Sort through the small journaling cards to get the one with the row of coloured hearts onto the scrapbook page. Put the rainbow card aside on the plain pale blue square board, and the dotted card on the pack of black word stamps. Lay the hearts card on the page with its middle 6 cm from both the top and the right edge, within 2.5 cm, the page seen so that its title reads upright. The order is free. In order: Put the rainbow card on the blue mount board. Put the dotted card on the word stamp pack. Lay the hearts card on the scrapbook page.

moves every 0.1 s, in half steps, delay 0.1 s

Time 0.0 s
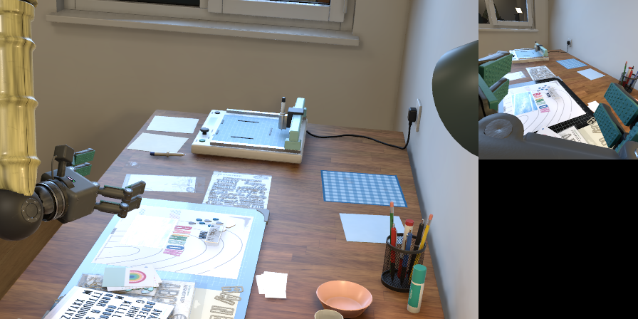C521 R453632555553507585581525447112e401525566

hold
R504502499499506502500
R513508495498514507500
R522514490495522512500
R530518488493528514500
R532520487493532514500e512500555
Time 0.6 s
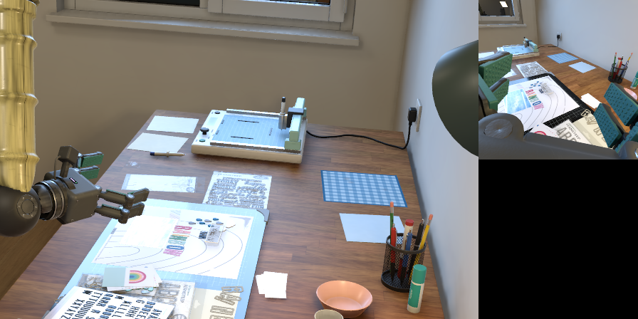C521 R456634553562513578573528437112e402525569

R532520489492534517500e515502564
R535520491492534519500e512502569
R535520493494534518500e511502572
R534522495494534518500e508506578
R534522497492534519500e506508585
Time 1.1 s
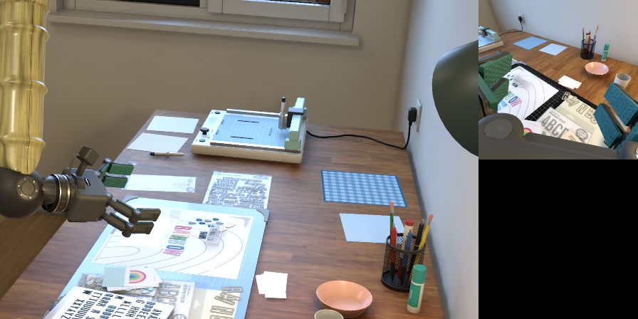C521 R466640550579528555545533417112e405525585

R534520503492534519500e504512594
R533520508494534518500e504514600
R535520514494534518500e501518605
R536522518494532518500e496522611
R533522522495532520500e491528616
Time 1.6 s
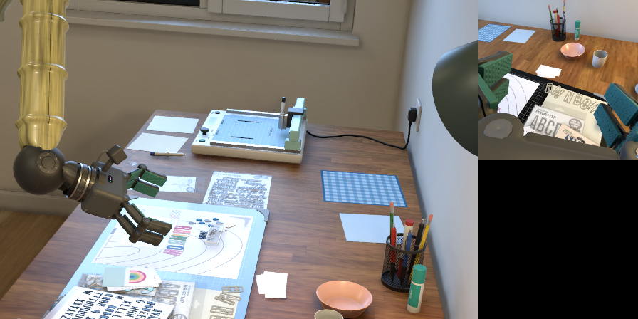C521 R475646552585544528513533407112e406528609

R530522527497534519500e484530620
R528520534496534518500
R523522540496534518500
R519522542497534519500
R516522543497534519500
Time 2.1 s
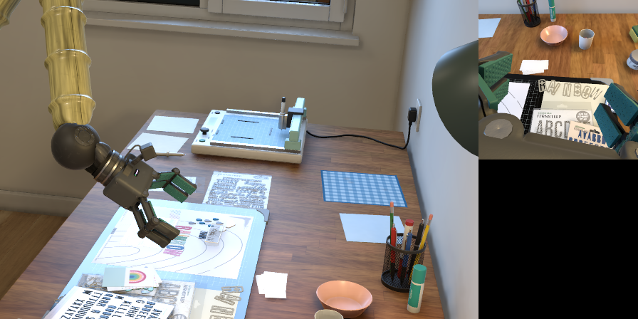C521 R482652560580559501479530407112e401536638

R510522545497534519500
R503524545497534519500
R499526542499534519500
R494526539499532519500
R489526536499532519500
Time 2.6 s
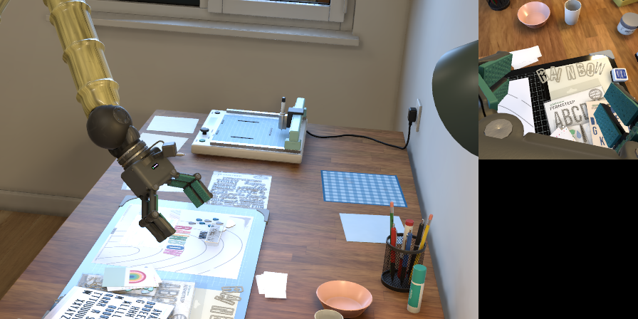C521 R484659571565572476446521419112e389539655

R484524533500534516500
R479524530500534516500
R477526529500534516500
R471526524500534516500
R467526523500534516500
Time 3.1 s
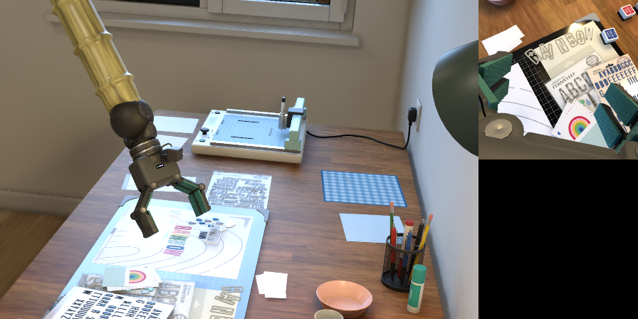C521 R478666580543580458421511440112e384527638

R460528521498534515500
R455532518497534511500
R450536515494536508500
R444536515488536503500
R441536511484532500500e511542574
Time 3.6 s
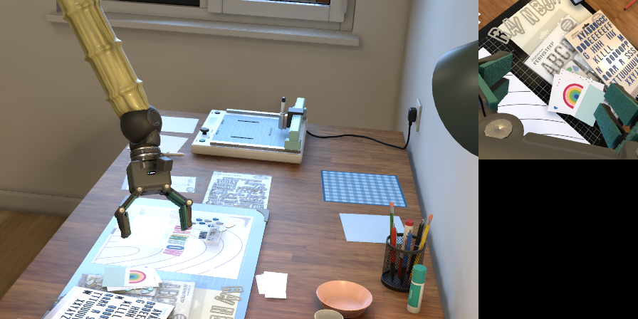C521 R467674584519581444405501469112e390527633

R442536509481526499500e516538560
R453532504483520498500e521530534
R467528500487514497500e521526525
R479520499492508500500e514520521
R490508501498504501500
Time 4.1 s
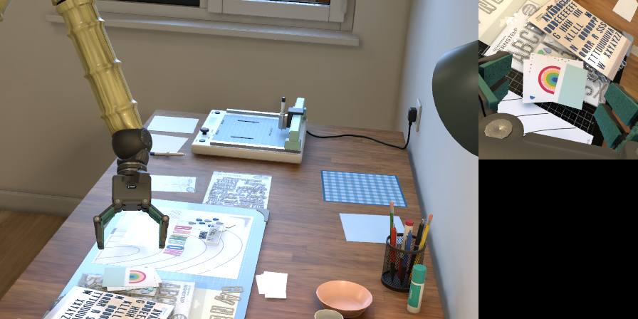C521 R454682586509571430401500488112e393537648

hold
hold
R502502499
R503514495
R505528486500502500500
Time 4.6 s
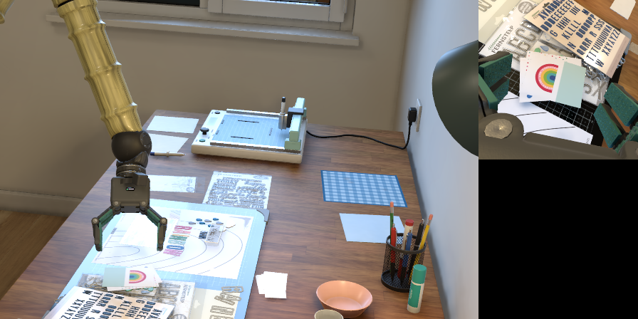C521 R454683586508571430401500489112e394538649

R504532484
R503530487
R500522494
R499516498
R500508500
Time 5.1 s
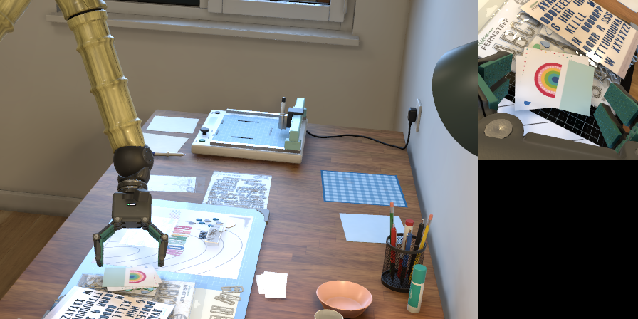C521 R455691583507571430401500490112e401544652

R500504500
hold
R500500500498500501486
hold
hold
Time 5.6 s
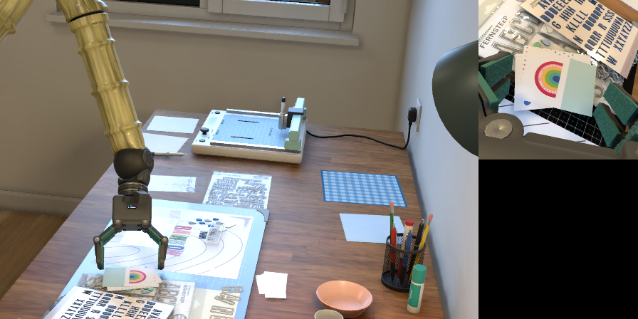C521 R455692582507570429401499490104e402546653

hold
R498498501502500499497
R498498501500500500490
R500500500500500500505
R500500500500500500509
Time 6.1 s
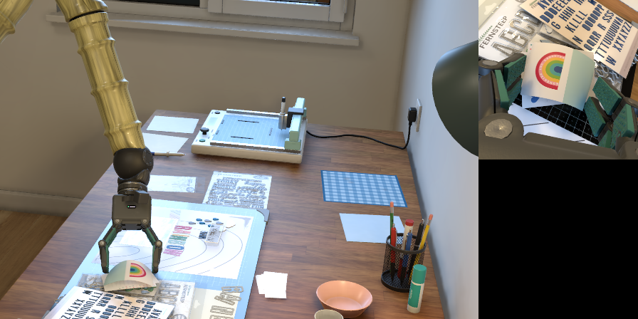C521 R455692582507570429401500490089e402545653

R500500500
hold
hold
hold
hold
R499478496
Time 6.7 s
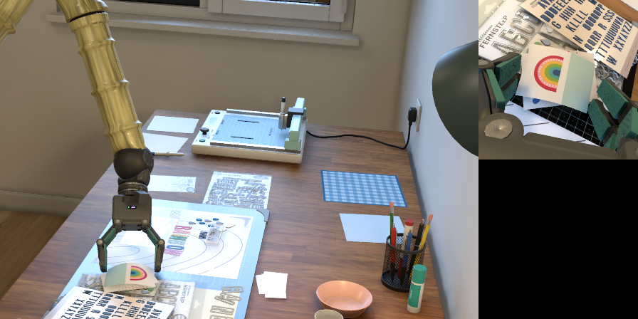C521 R455692582507571430401500490097e402546653

R500456492
R500438477
R502432460
R504442445
R504454437
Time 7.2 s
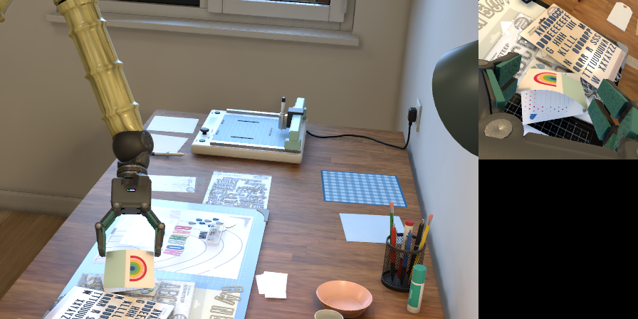C521 R456678576507571430401500490097e396536644

R505454447
R503450466
R500464484
hold
hold
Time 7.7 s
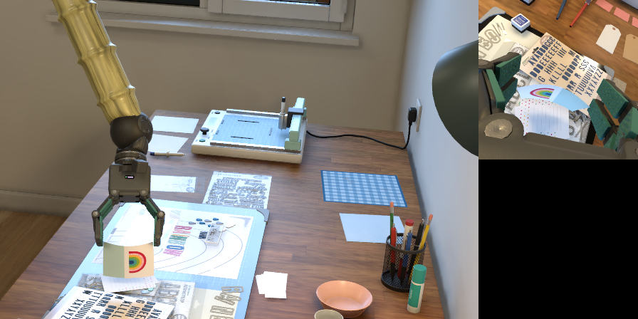C521 R456668566507571430401500490097e391528634

hold
hold
hold
hold
hold
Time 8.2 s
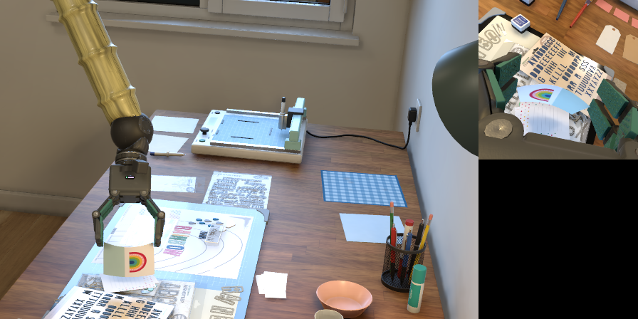C521 R457668566507571430401500490097e391528634

hold
hold
hold
hold
hold
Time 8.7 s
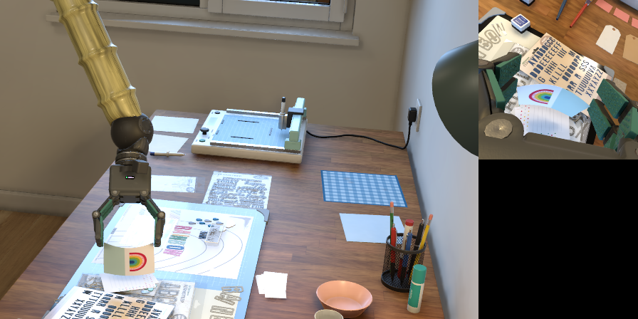C521 R457668566507571430401500490097e391528634

hold
hold
hold
hold
hold
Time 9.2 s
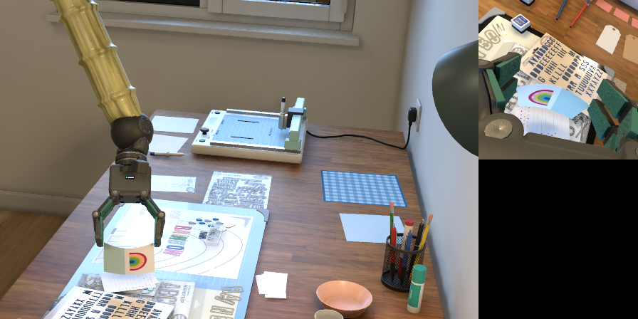C521 R457668566507571430401500490097e391528634

hold
hold
hold
R522494515499494498500
R547490529499488498500
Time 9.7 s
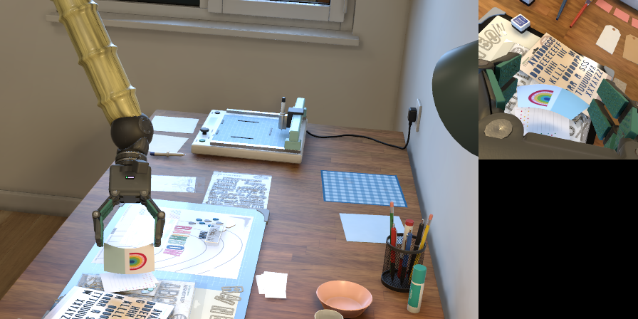C521 R457668566507571430401500489097e391528634

R569492542498480499500
R583496548498476499500
R588498553499474498500
R591498555499474498500
R588498553499472498500
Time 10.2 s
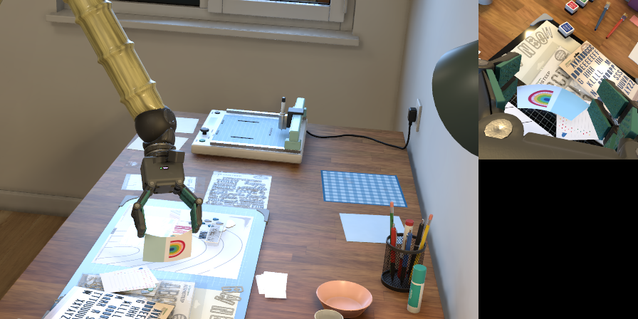C521 R477667579522570432405501470097e393531637

R591500555499472498500e520522520
R591500555499472498500
R589500555499472496500
R588500553499474496500
R589502555499474498500
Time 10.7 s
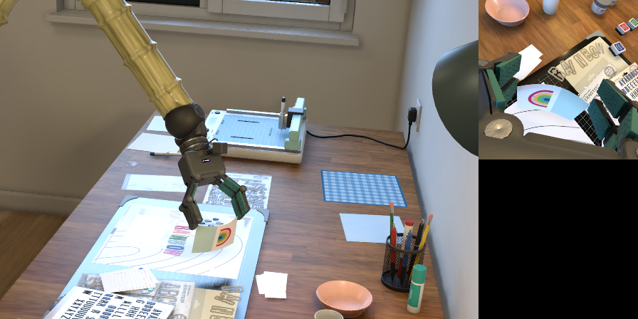C521 R502667594539568438415501448097e400536640

R591502555499472498500
R591502555499472496500
R591502555499472496500
R591502555499472496500e533530508
R588502553499472498500e533530508
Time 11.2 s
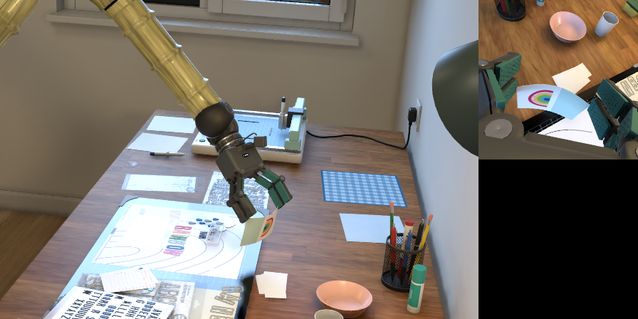C521 R526667609554567449430502429097e409543641

R589502555499472498500e536532503
R589502555499472496500e540532496
R589504555499472496500e541534491
R591504555499472496500e543536489
R589504555499472498500e546538486
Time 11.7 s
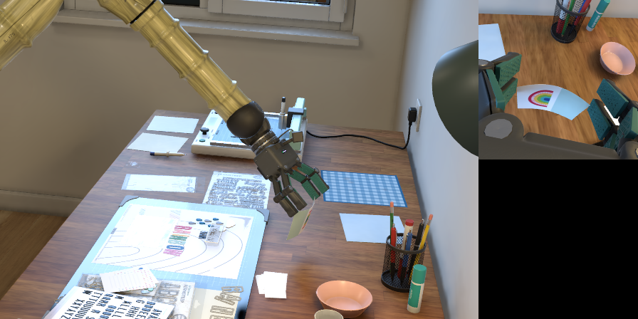C521 R550668624566566462449501414097e420551639

R584504550499474498500e543536483
R574504547499476496500
R559502536501480496500
R540500525501486498500
R520498513
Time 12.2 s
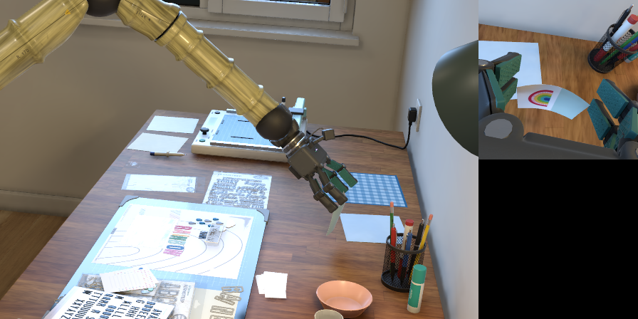C521 R569669636573564476467501406097e431560634

hold
hold
hold
R499500498
hold
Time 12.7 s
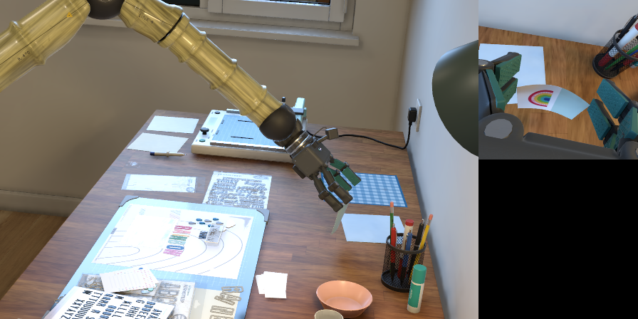C521 R571669637573564477469502405097e433562633

hold
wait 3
R518502512500494500500
R539504523500488500500
R560510530498484499500
R572512537498482499500
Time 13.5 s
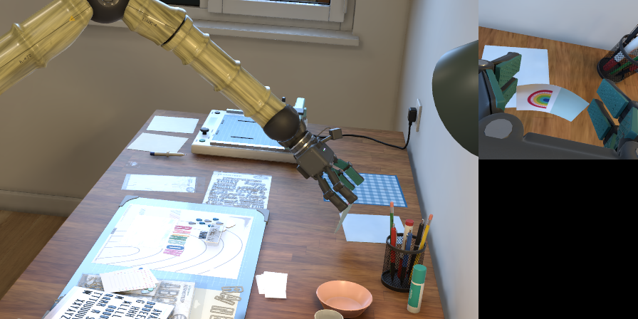C521 R575670640574564480473502404097e436564630

R575510542499480498500
R577508542499478498500
R577510542499476498500e549570458
R575510540499478496500
R562506533501482496500
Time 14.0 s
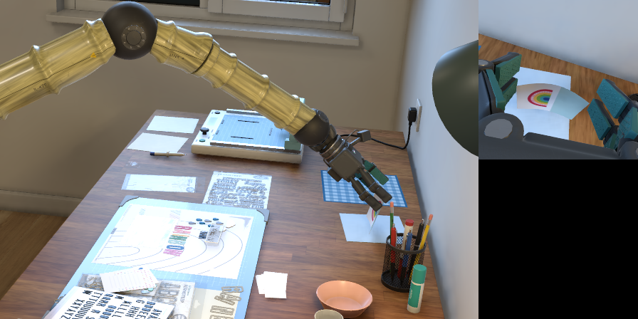C521 R595673650577564493491500400097e450581618

R546506525501486498500
R522516513
R500528506501496498500
R476524504
R459516502
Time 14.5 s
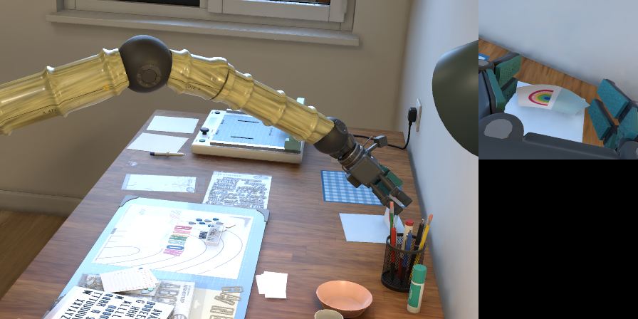C521 R604678656578563500500500400097e457594614

R449512501
R447516504
R452528500
R459542500
R471552499
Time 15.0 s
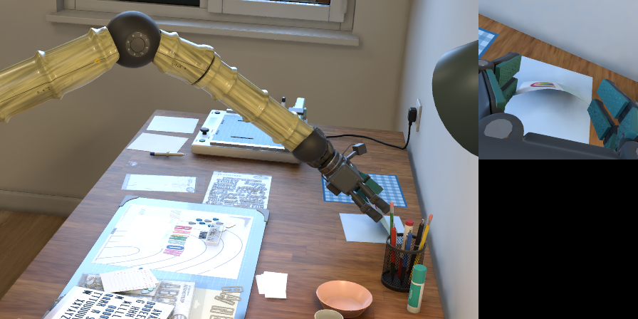C521 R592684656578562501501501400097e449584627

R482550501498500501515
R490530501
hold
R498496501500502500500
hold
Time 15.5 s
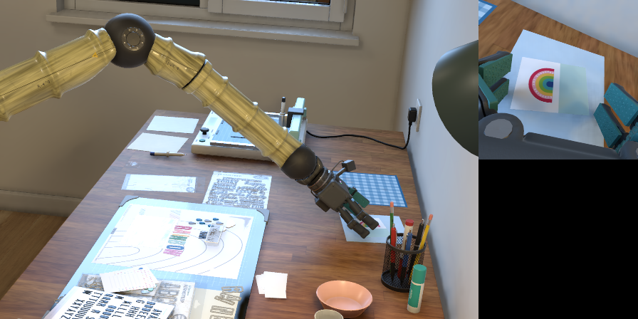C521 R588693656578562501501500400112e445588641

R500500500
hold
hold
hold
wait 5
R490474494502498501500
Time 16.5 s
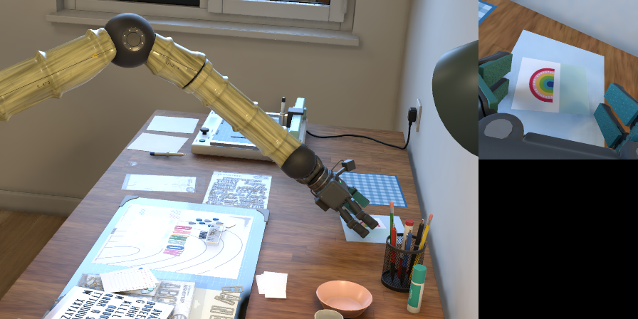C521 R588693656578563500500500400112e446588640

R478452487503494503500
R454436473502484506500
R432440460500472508500e458408476
R417450452494462508500e446418506
R412460447486458504497e443432519
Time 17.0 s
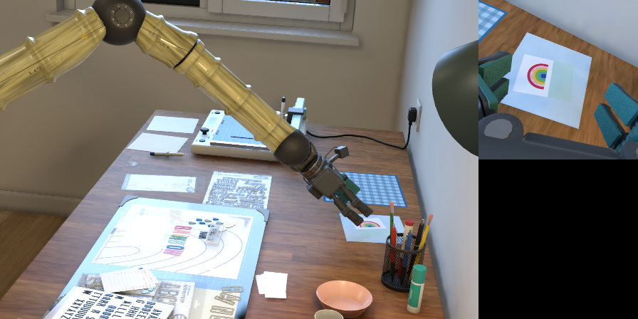C521 R579682650575565510512501401112e440573635

R411464445477456498500e445446527
R412466442469454494496e445456533
R415470446461454492500e448466538
R418472449457454493500e450472538
R423476452457454493500e455478534
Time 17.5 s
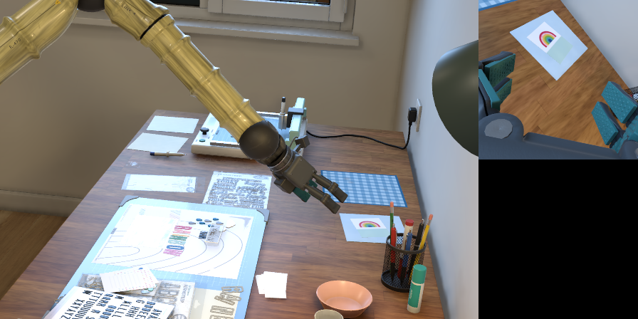C521 R556672635570567524551478417107e424559645

R426482453457454495495e460482529
R428484455458454497500e463484526
R428488455456454499500
R428492455458452499500
R428496455459452500496e475490515
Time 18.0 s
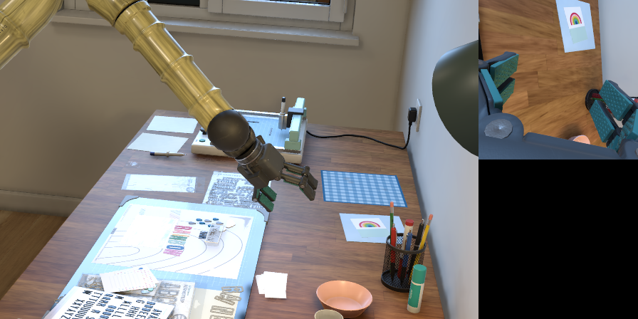C521 R536667623563573525576449459102e413554652

R428500455459452502500e479494516
R431502458461450502500e483494513
R431502458464448503500e486494508
R431506456464448505495e487496507
R433506456464448505500e489496505
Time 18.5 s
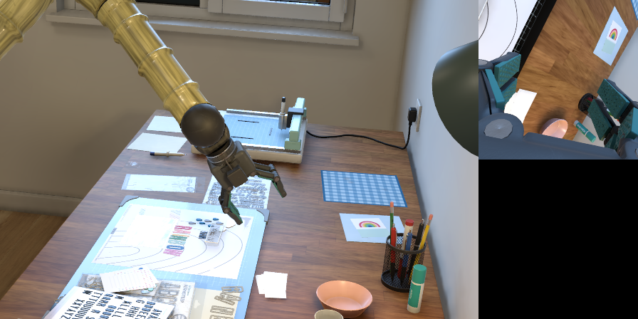C521 R518666611552582524581444517098e407551655

R433506458465446507500e489496505
R431508458465446509500e490494503
R431508458467446509497e492494502
R433508458470446510500e496496499
R433512458472444511500e498498499
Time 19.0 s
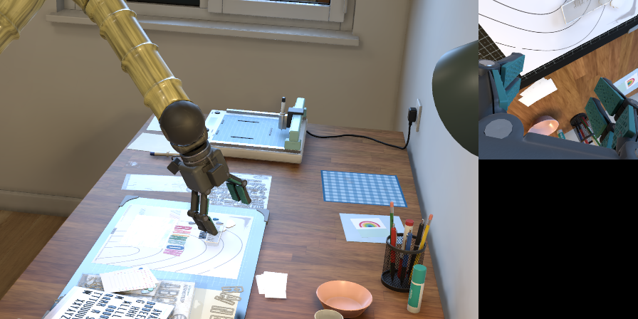C521 R500668599537591518561461569090e404549656

R433514458473444513500e499498496
R433514458475444515500e499496496
R433514458475442517500e503498495
R433516456478442518500e505498495
R431518456480442520500e506500492
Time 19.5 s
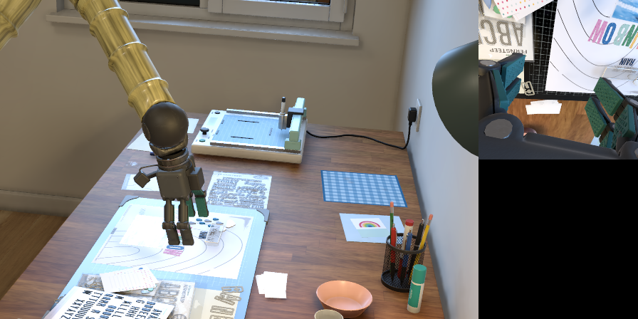C521 R482671588519598510519486597090e403548654

R433520458483444521500e508500492
R435522459485446521500e512502491
R443524463487452520500
R456528472490464517500
R471528483495476512500
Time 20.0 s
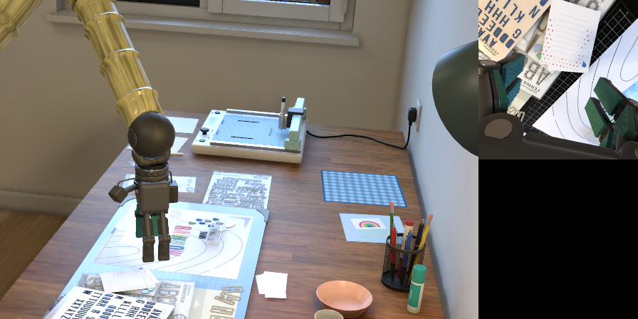C521 R465677576499600500470500595090e405547651

R485518491498488507500
R495506497
hold
hold
hold
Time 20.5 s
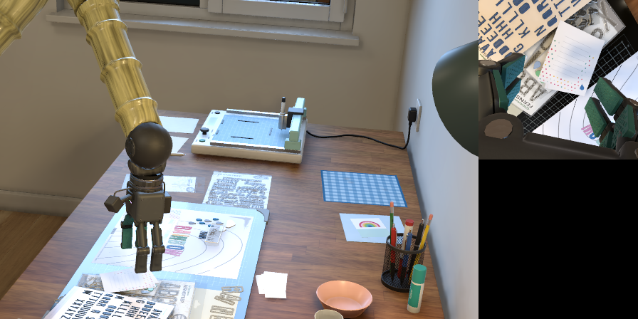C521 R462681574494600497459500591090e408548650

hold
R492530494502498493460e514494474
R487558489505494488460e526484443
R489554488504496491460e526488448
R495528497503498495460e514496474
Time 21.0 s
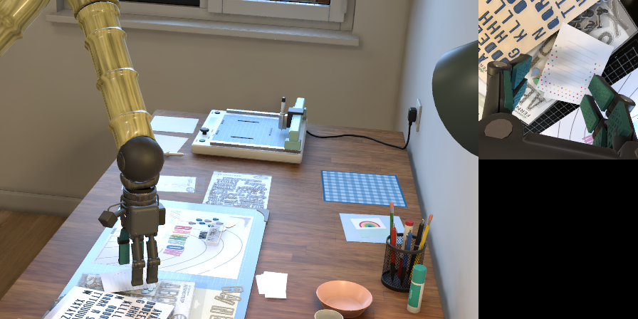C521 R460689572499600500457500590065e411547644

R499512502499500498460e508502490
R498508501500500500463e507502496
R499508498500500500500
R500508500
hold
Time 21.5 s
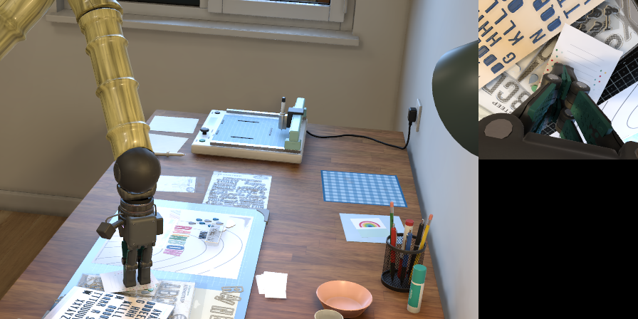C521 R460692572500600500457500590000e414547641

hold
hold
R498502501500542500500
R500502500500586500500e508544556
R501502502500604500500e511558567
R501502502500604500500
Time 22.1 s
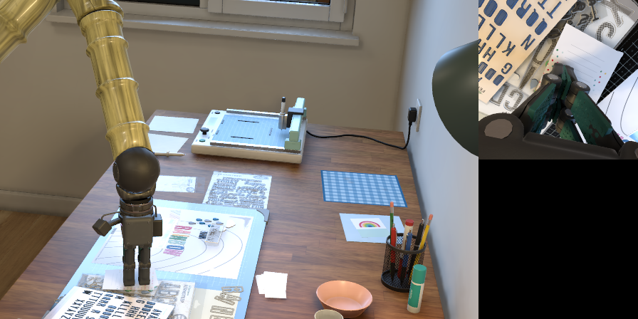C521 R460692572500600500486500599000e415551646

R500502500500604500500e509552551
R500502500500606500500e509554549
R501502502500606500500e508552546
R499502502500604500500e506550540
R498502501502604499500e507548535
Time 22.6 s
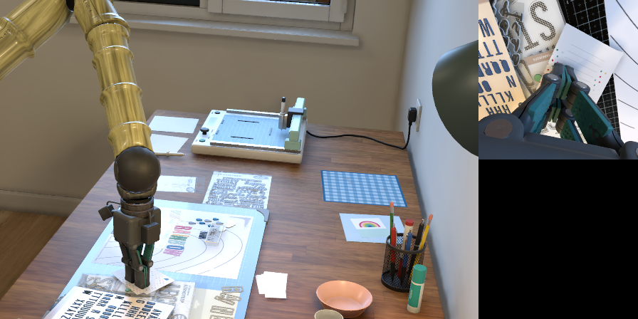C521 R460692572500600500574500567000e416564660

R500502500500598500500
R500502500500562500500
hold
hold
hold
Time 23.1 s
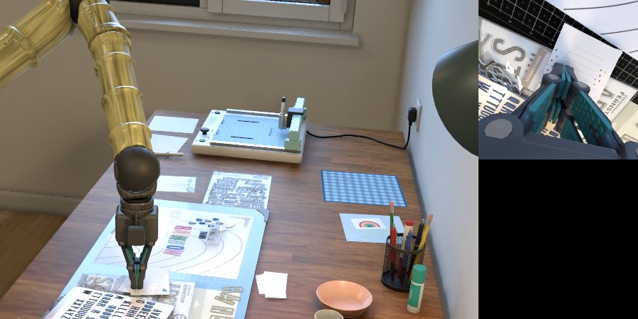C521 R460692572500600500600500508000e417572666

R498482501e493496504
R498464501501502502514e484492510
R500456508495502514500
R503458518491498529529
R505464528485482539500
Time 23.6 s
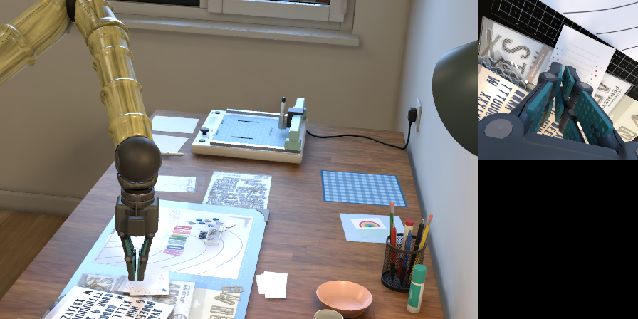C521 R460686573497600499600504507013e414572668

R506468530483466544514e486550547
R505476526487450538500e485538537
R505486519496438530517e482506519
R503492512502432524500e476452488
R501492510504430522517e472410458
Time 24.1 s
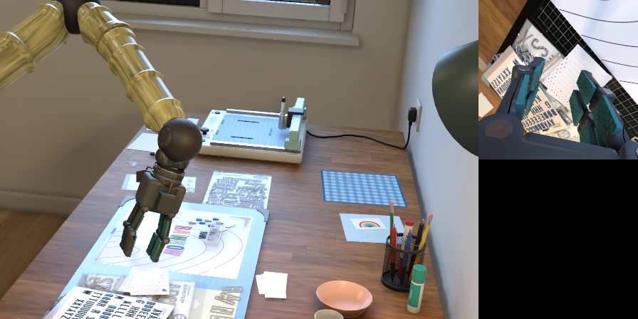C521 R461679579469593480585537538054e409579678

R501492510505430519500e473400443
R503492512507430519517e475426459
R505494511508432521500
R503494510506432523518e478462481
R502496508506432523500e478462479
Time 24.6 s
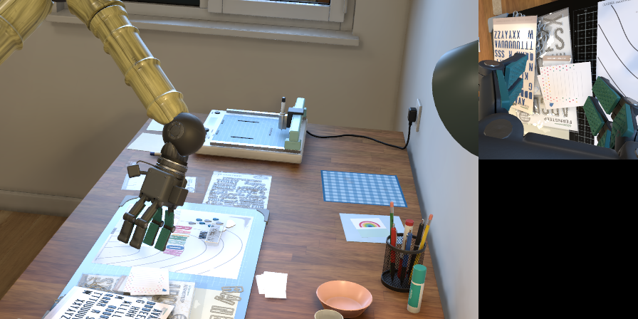C521 R462677582470588464535546582086e403559668

R502496508506432523516e479468483
R503498510504434524500
R504500509502434524500
R504502507501434527500
R502502508499436529500
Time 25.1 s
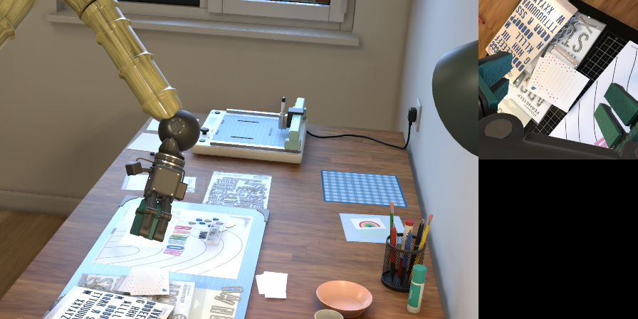C521 R463677585478584450468543585112e398551663

R502504508500436531500
R502506508498436533500
R502510506497438534500
R502512508495440535500e496506509
R504512507493444535500
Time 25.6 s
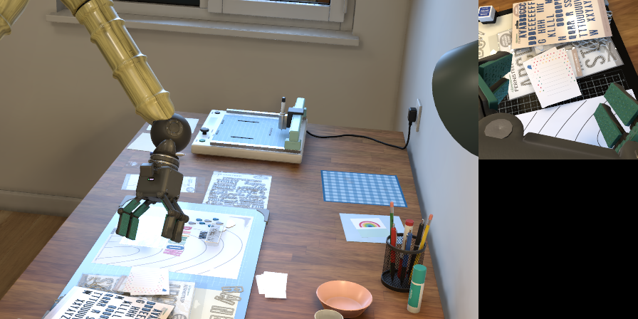C521 R464678586488577438416525547112e395548661

R502514506492450533500
R501516504494462526500
R501514504494476518500
R501508502496488509500
hold
